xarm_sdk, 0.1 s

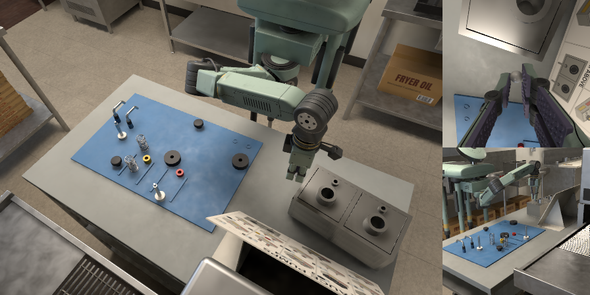R 589 210 1080, -1 -1 -100, 98 18 -1, 14. Base. Camera 1031 275 1774, -49 -33 -81, -50 86 -5
arm.set_servo_cartesian([589.0, 210.4, 1079.9, -179.5, 0.5, 100.6])
arm.set_gripper_position(102)
base.move(0.0, 0.0, 0.0)

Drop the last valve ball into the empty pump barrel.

arm.set_servo_cartesian([588.8, 261.5, 1079.9, -179.9, 0.2, 100.7])
arm.set_gripper_position(75)
base.move(0.0, 0.2, 0.0)
